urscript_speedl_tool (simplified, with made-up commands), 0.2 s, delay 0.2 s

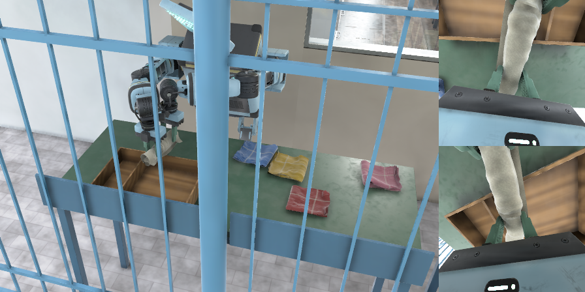R -255 1050 1453, 1 100 3, 90 0 -44, 35. L -203 1052 1557, -5 100 -8, -89 -1 45, 36. Base. Camera 1170, 0 58 82, 100 0 0

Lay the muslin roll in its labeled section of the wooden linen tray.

right: speedl(in_tool([0.000, 0.000, 0.000, 0.00, 0.00, 0.00]), a=5)
right: rq_move(197)
left: speedl(in_tool([-0.001, -0.001, 0.000, 0.01, 0.01, 0.00]), a=5)
left: rq_move(193)
set_base([0.013, -0.043, 0.03])
